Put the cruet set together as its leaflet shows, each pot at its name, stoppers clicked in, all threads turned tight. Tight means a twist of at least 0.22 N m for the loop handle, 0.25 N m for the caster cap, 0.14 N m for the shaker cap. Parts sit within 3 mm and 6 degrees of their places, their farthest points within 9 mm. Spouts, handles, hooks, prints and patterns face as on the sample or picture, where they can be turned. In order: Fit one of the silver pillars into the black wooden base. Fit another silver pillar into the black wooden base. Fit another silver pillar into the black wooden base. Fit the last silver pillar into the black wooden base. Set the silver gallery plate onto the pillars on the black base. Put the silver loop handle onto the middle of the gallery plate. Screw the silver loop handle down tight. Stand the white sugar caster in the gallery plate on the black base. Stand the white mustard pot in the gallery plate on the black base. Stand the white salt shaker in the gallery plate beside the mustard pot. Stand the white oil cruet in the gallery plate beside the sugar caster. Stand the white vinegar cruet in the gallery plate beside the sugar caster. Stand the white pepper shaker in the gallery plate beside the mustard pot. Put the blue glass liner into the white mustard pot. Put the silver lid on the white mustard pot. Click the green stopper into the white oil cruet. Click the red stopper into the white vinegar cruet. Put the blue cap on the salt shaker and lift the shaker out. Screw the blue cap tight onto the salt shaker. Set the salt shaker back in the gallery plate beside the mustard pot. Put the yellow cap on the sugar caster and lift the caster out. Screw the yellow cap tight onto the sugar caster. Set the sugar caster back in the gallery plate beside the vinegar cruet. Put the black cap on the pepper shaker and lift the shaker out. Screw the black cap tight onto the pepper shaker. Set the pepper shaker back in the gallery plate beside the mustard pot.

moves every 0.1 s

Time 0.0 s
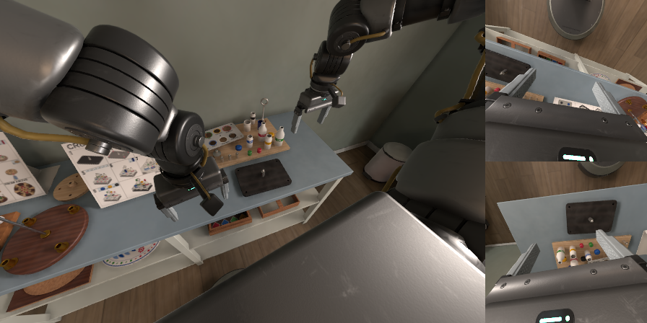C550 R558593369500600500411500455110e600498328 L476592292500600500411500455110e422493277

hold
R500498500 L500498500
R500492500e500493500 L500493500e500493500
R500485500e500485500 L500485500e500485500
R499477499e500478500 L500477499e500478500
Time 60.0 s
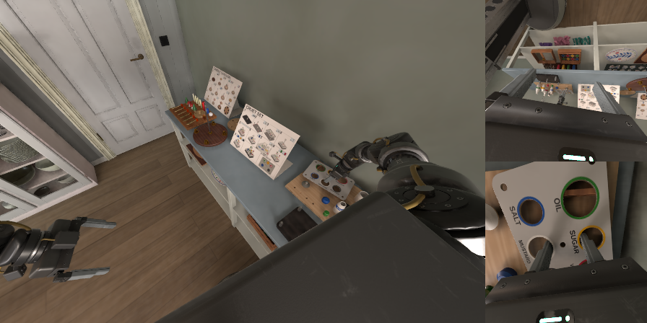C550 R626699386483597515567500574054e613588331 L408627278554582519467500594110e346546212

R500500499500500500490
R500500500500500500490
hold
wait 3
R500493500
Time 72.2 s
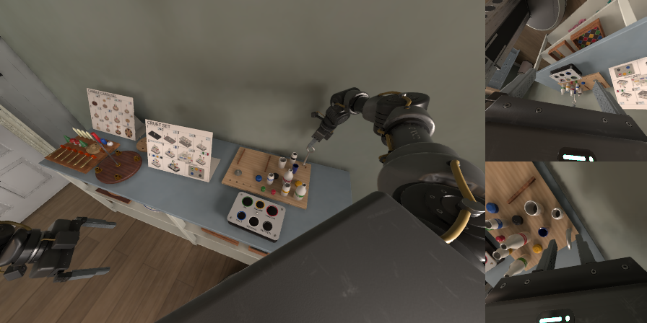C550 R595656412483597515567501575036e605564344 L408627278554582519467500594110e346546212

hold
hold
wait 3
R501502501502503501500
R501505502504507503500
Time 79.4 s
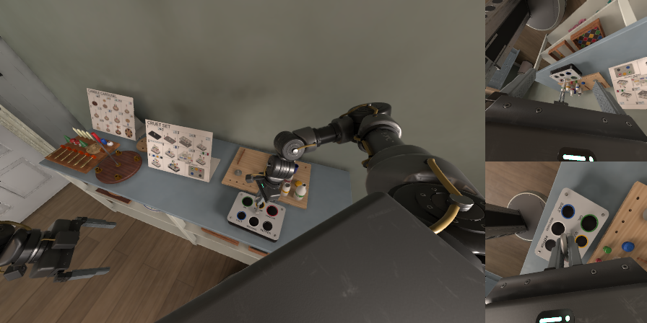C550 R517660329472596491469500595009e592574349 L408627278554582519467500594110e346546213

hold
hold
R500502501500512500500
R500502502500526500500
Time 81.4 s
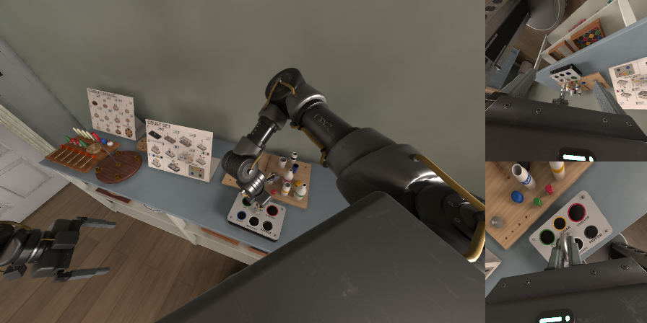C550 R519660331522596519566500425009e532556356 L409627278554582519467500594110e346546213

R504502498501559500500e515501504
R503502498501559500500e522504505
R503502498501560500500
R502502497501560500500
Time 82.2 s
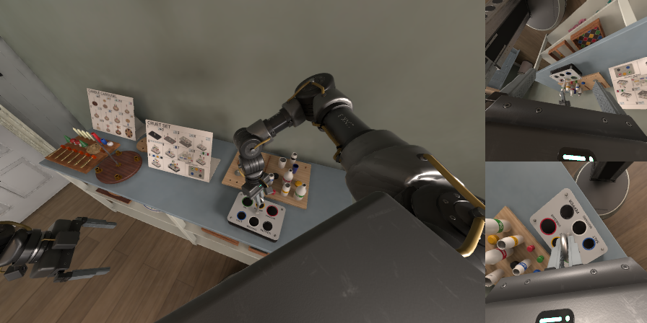C550 R519660329519596478424500434009e553560358 L408627278554582519467500594110e346546213

R501502500500518499540
R502502500500507500540
R502502500500502500540
R501500500500500500534
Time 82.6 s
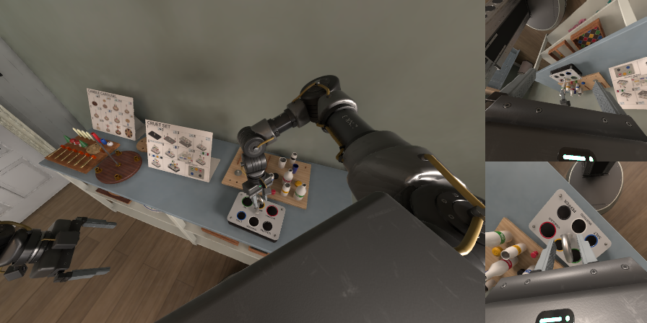C550 R519661328516596476418500443048e557561358 L408627278554582519467500594110e346546212

hold
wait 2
R500500500
hold
hold
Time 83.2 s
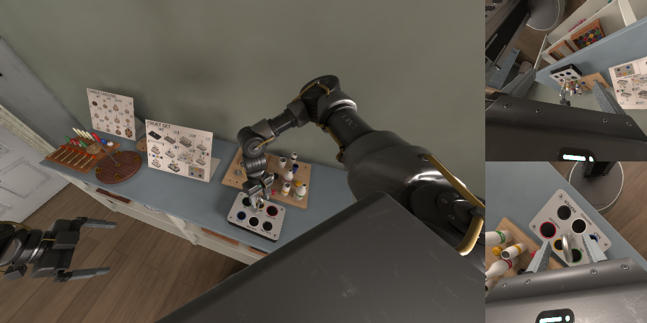C550 R519661328517596476418500442060e557561358 L408627278554582519467500594110e346546212

R501500500501488500500
R501500501501474501500
R501500502502458501500
R501499504502448502500
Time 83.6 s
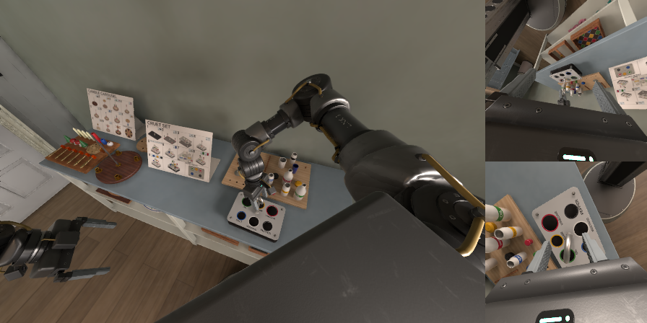C550 R520661329523596486448500415060e551560358 L408627278554582519467500594110e346546213

R501499504501443502500
R500499504500441503500e478492498
R500500503500441503500
R499500503500441503500
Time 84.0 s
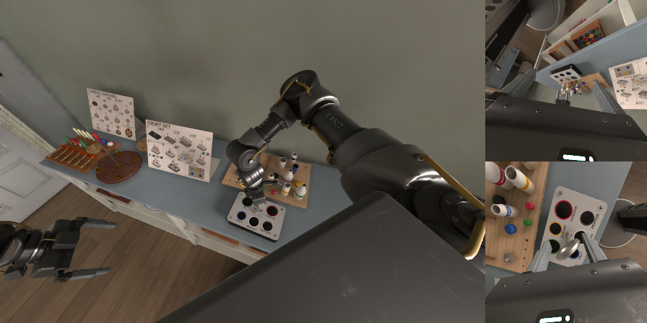C550 R520661331523597506525500403060e542558357 L408627278554582519467500594110e346546213

R498500503499441503500
R498499502498441502500
R498500501498441502500e510498502
R498500500497440502500
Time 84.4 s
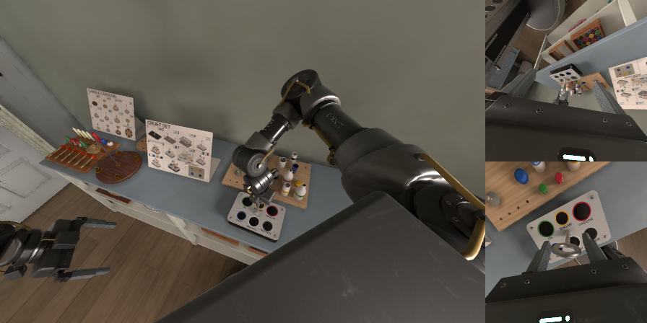C550 R519660331509598517587500451060e543557358 L408627278554582519467500594110e346546213

R498500500497441501500
R497499499497441500500e538512502
R498500499497440500500
R499500499497440499500
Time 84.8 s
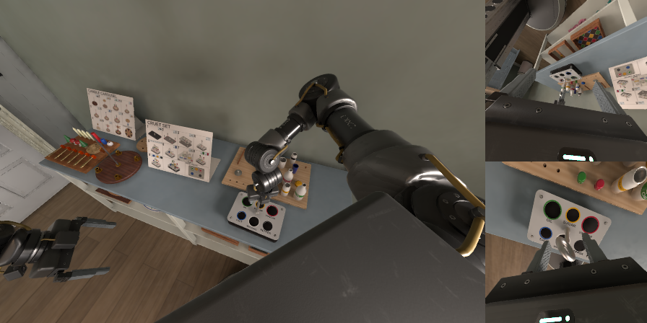C550 R518660331496599514596500529060e556560358 L408627278554582519467500594110e346546212

R499500499497440499500
R498499498497440498500
R499499498498440498500e518497497
R500500498499440498500
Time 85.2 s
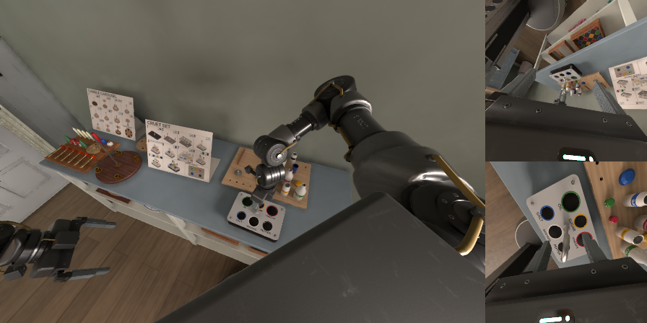C550 R517660330491599506554500584060e567561358 L408627278554582519467500594110e346546212

R501500498499440497500
R501500498499440497500
R501499499500440497500e493493501
R501499499501440497500
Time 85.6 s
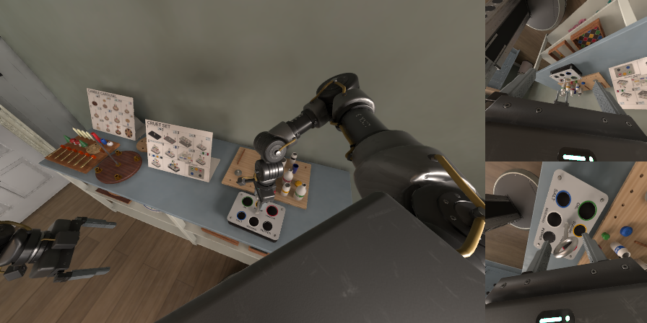C550 R518660330494600498466500594060e568559358 L408627278554582519467500594110e345546212

R501499499502440497500
R501500499502440497500
R501500501503440498500e486495501
R501500501503442498500
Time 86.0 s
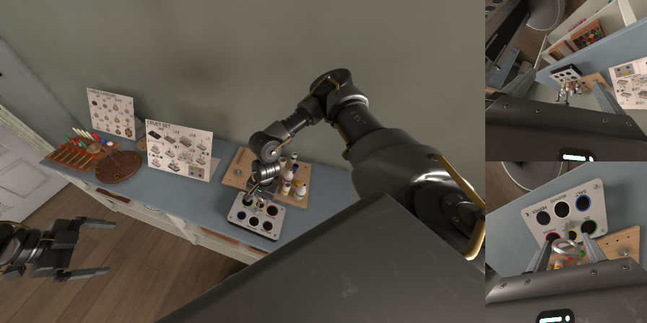C550 R518659330499600498408500539060e563557358 L408626278554582519467500594110e346546212

R501499501502451499500
R500499500501462499460
R500500500501479500460
R500500500501491500460
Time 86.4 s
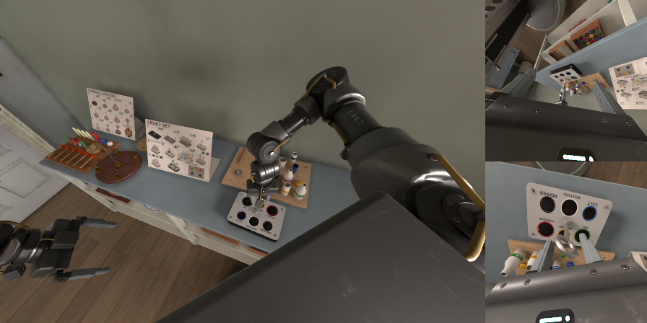C550 R518659330500600500400500496043e560556359 L408626278554582519467500594110e346546212

R501500500500499500460
R500500500500500500464
hold
R502500499
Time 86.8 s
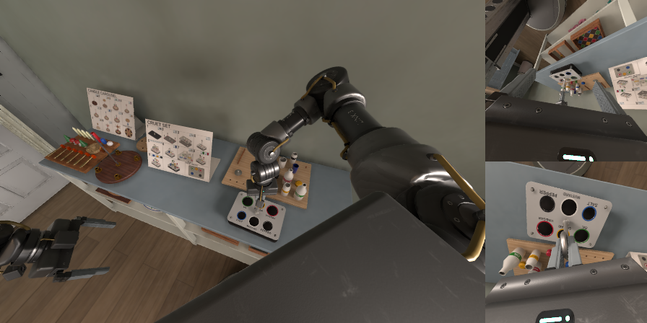C550 R518659330500600500400500495009e560556358 L408626278554582519467500594110e346546212

hold
hold
hold
R501501500500512500500e498498500
R501503501500526500500
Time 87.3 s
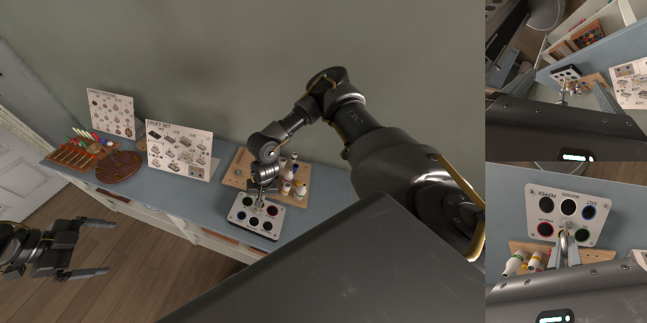C550 R518659330500600500400500505009e560556359 L408627278554582519467500594110e346546212

R501503501500542500500
R501503501500552500500
R501503501500559500500
R502503501500560500500e503503500
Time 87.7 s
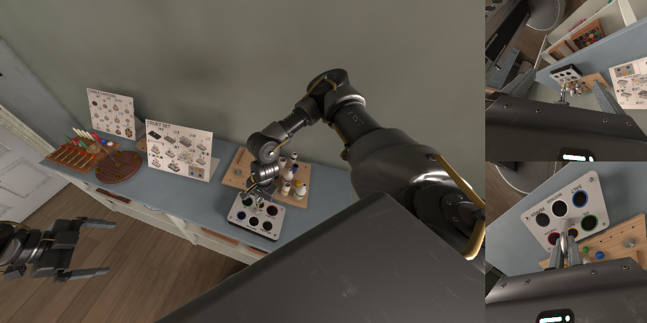C550 R518660330500600500420500560009e561557359 L408627278554582519467500594110e346546213

R502503501500560500500
R502503501500560500500
R502503501500560500500
R502503501500560500500e503504500
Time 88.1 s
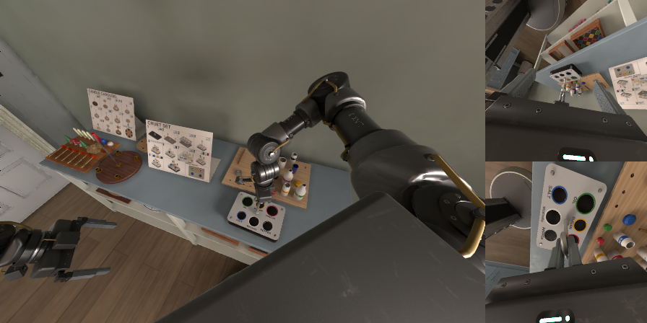C550 R519660330500600500498500600009e562559359 L408627278554582519467500594110e346546213

R502503501500560500500
R502503501501560500500
R502503501501560500500
R502503501501560500500e502505500
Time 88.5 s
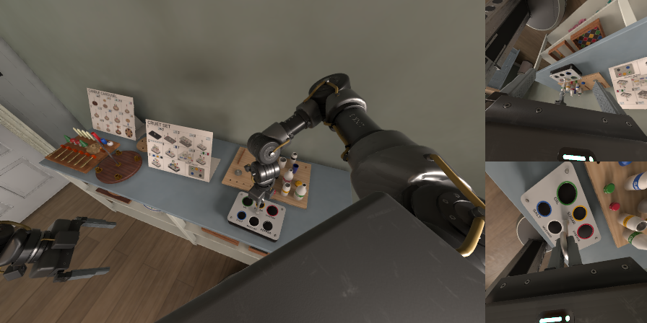C550 R519660330500600500571500571009e563560358 L408627278554582519467500594110e346546213

R502503501501559500500
R502503501501560500500e501503500
R502503501501561500500
R502503501501560500500
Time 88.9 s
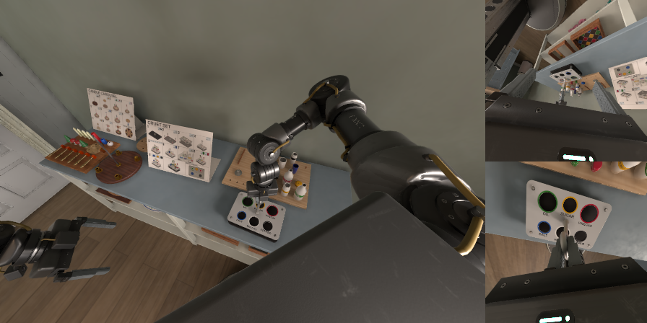C550 R518660329500600500600500499009e563561358 L408627278554582519467500594110e346546213

R502503501501560500500e501504500
R502503501501560500500
R502503501501560500500
R502503501500561500500
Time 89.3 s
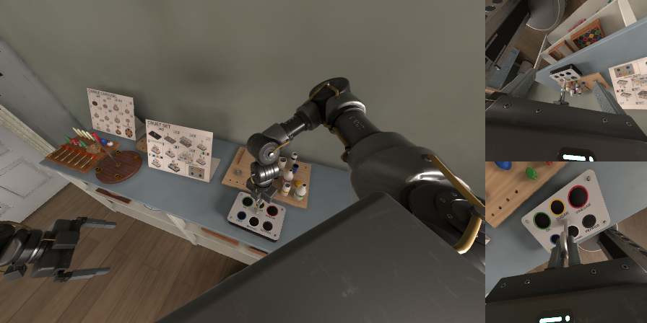C550 R518660329500600500569500428009e564562358 L408627278554582519467500594110e346546213

R502503501500561500500e500503499
R502503501500560500500
R502503501500560500500
R502503501500560500500
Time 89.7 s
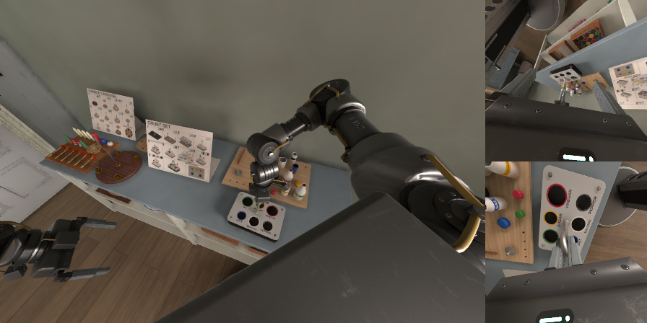C550 R518660330500600500496500400009e564563358 L408627278554582519467500594110e346546213

R502503501500560500500e500504499
R502503501500559500500
R502503500500550500500
R501503500500539500540
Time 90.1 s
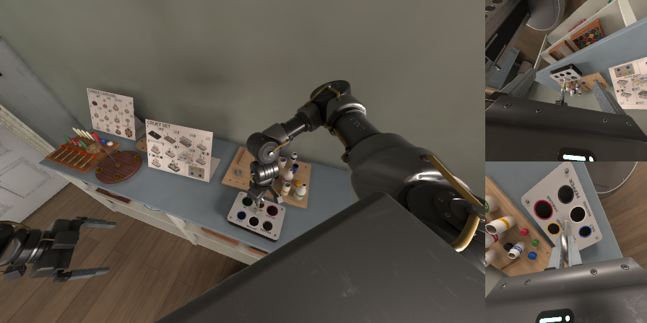C550 R518660330500600500431500428009e565564358 L408627278554582519467500594110e346546213

R501503500500522500540
R501502500500510500540
R500500500500502500533
hold
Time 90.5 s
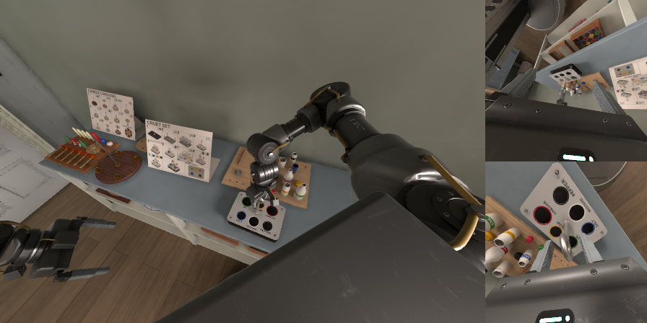C550 R518660330500600500421500438058e565565357 L408627278554582519467500594110e346546212

hold
hold
hold
R500500500500488500500
R500500500500473500500
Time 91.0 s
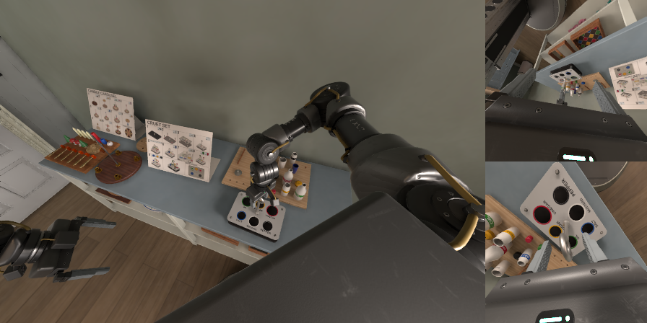C550 R518661330500600500424500434060e565565357 L408627278554582519467500594110e346546212

R500500500500457500500e498495501
R500500500500447500500
R500500500500442500500
R501500500500440500500
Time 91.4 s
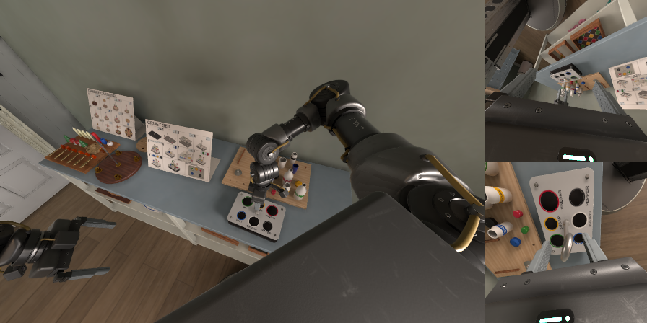C550 R518661330500600500481500402060e564564358 L408627278554582519467500594110e346546212

R501500500500440500500e499495501
R500500500500439500500
R500500500500439500500
R500500500500440500500
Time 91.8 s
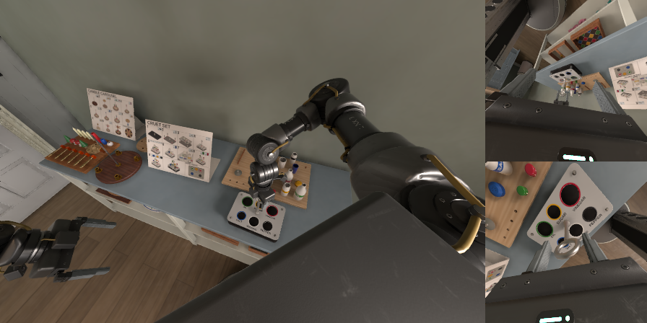C550 R518661330500600500559500419060e563562358 L408627278554582519467500594110e346546213

R500500500500440500500e496496500
R500500500501440500500
R500500500501440500500
R500500500500440500500
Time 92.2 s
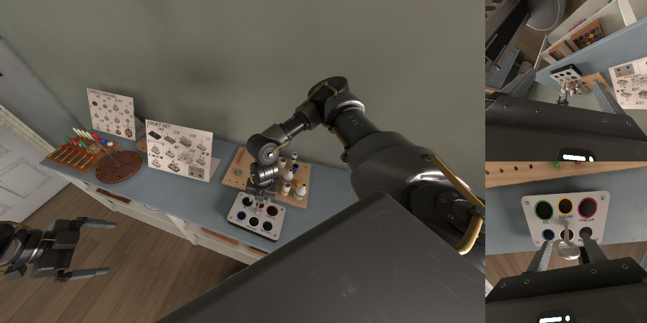C550 R518661330500600500599500488060e563561358 L408627278554582519467500594110e346546213

R500500500500440500500e497496500
R500500500500440500500
R500500500500440500500
R500500500500439500500
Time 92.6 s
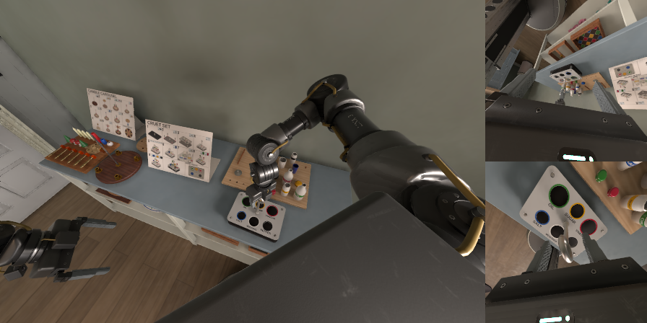C550 R518661330500600500576500565060e562560358 L408627278554582519467500594110e346546213

R500500500500440500500e498495501
R501500500500440500500
R500500500500439500500
R500500499500439500500
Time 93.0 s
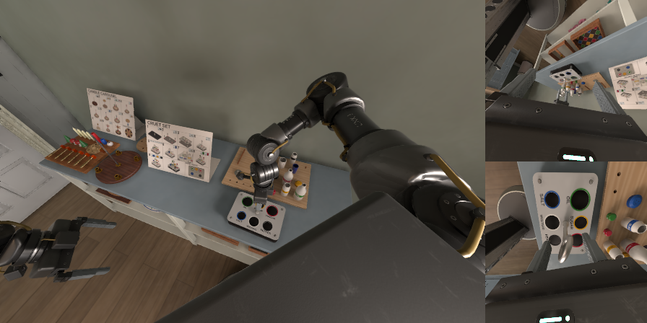C550 R518661330500600500505500600060e561559358 L408627278554582519467500594110e346546213

R500500500500439500500e496495500
R501500500500439500500
R500500500500440500500
R500500500500440500500
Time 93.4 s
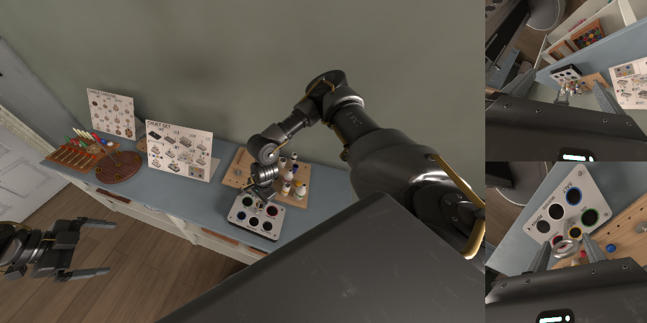C550 R518661330500600500430500572060e560558358 L408627278554582519467500594110e346546213

R500500500500440500500
R500500500500442500500e495496499
R500500500500449500500
R500500500500461500500
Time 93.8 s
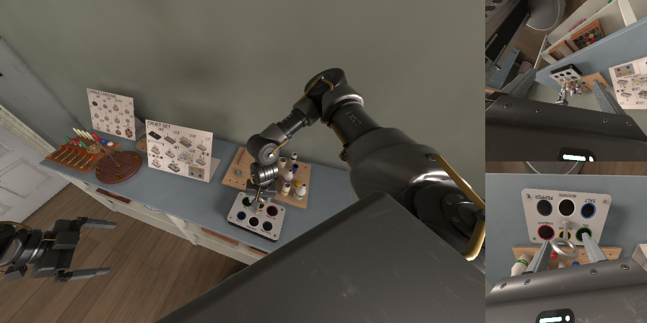C550 R518661330500600500401500510060e559557358 L408627278554582519467500594110e346546213

R500500499500478500500
R500500500500491500500
hold
R500500500500500500460
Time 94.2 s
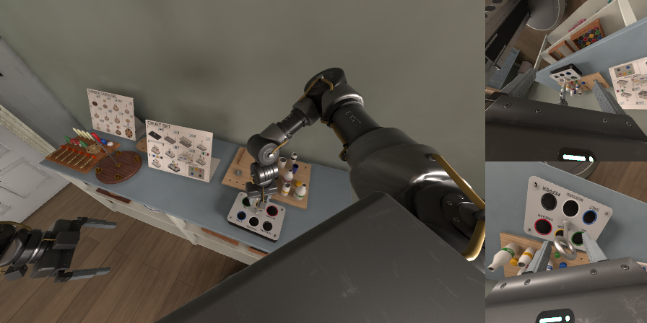C550 R518661330500600500402500482060e559557359 L408627278554582519467500594110e346546213

R500500499500500500460
R500500499500500500460
R501500500500500500460
R501500500500500500471
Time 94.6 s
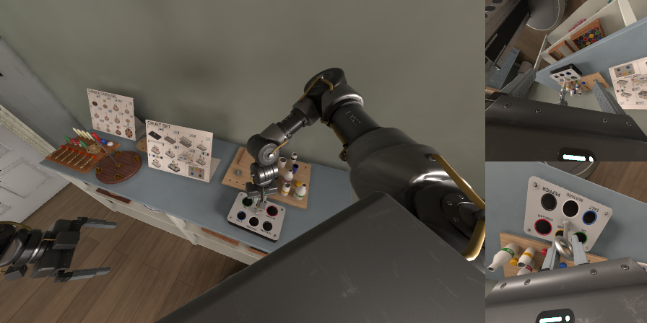C550 R518662330500600500402500482015e559557359 L408627278554582519467500594110e346546213

hold
hold
hold
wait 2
R500501500500513500500
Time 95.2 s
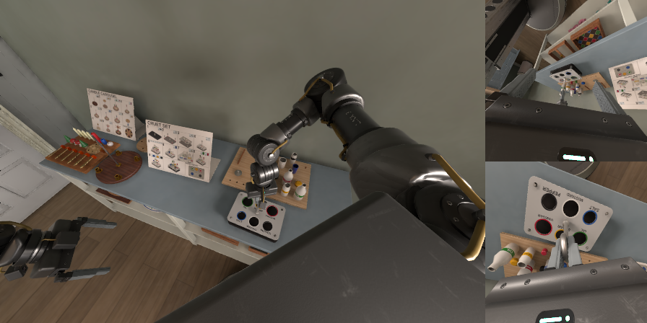C550 R518662330500600500401500483009e559557359 L408627278554582519467500594110e346546213

R501502501500527500500
R501502501500543500500
R501502501500554500500e502503500
R501502501500559500500
